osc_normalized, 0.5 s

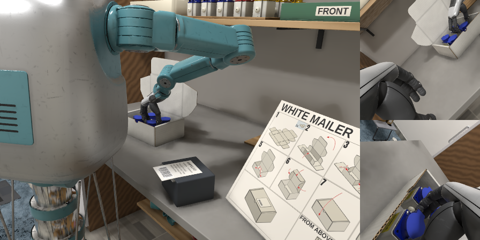R 424 -169 871, 12 -8 -99, 56 83 0, 51, tips 15 14 124, 22 79 125, 4 80 125. L 405 253 973, 12 -12 -99, -70 70 -17, 35, tips 15 -22 124, 21 -72 125, 4 -72 125. Base. Camera -638 -470 1269, 93 17 -33, 18 -98 2

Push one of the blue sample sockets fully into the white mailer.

[-0.007, -0.011, 0.007, 0.000, 0.000, 0.000, -0.20, 0.001, -0.085, 0.005, 0.002, 0.066, 0.004, 0.000, 0.054, 0.005, 0.000, 0.000, 0.000, 0.000, 0.000, 0.000, 0.26, 0.000, 0.000, 0.000, 0.000, 0.000, 0.000, 0.000, 0.000, 0.000, 0.000, 0.000, 0.000]
